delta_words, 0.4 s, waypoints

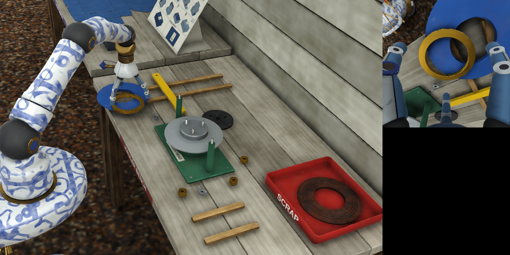R -195 983 1490, 0 100 0, 59 0 80, 142, tips 0 -82 146, 71 41 146, -71 41 146. Base. Camera 1063, 4 61 79, 100 -6 0

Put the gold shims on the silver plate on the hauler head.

R right 1 down 43 away 1 tipaway 0t500500500i500500500m500500500 B500499500
